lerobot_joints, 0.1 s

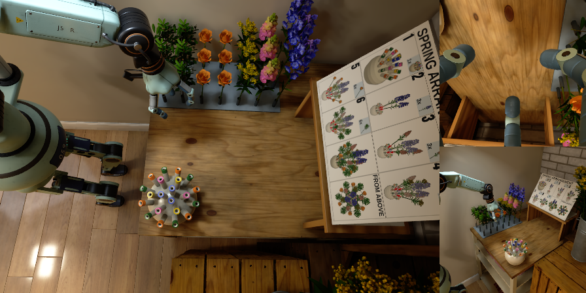R joints -12 7 100 -15 51 -33, 488 53 230, 25 -13 -96, 60 80 5, 69, tips 0 -50 147, 34 19 147, -34 19 147. Torso joints 204. Base. Camera 589 -324 955, 4 32 -95, 100 1 4
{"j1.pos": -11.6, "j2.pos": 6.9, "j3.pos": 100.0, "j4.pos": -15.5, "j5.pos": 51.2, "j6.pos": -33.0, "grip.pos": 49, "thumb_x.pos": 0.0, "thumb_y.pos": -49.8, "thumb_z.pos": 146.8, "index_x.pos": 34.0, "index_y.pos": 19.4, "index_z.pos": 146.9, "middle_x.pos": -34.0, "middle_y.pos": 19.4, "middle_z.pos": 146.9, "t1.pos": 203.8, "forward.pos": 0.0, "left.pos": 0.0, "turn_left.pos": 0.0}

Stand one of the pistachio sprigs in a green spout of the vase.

{"j1.pos": -10.9, "j2.pos": 5.9, "j3.pos": 107.1, "j4.pos": -18.8, "j5.pos": 41.0, "j6.pos": -22.1, "grip.pos": 34, "thumb_x.pos": 0.0, "thumb_y.pos": -38.2, "thumb_z.pos": 146.8, "index_x.pos": 22.9, "index_y.pos": 13.4, "index_z.pos": 146.9, "middle_x.pos": -22.9, "middle_y.pos": 13.4, "middle_z.pos": 146.9, "t1.pos": 203.8, "forward.pos": 0.0, "left.pos": -0.1, "turn_left.pos": 0.0}
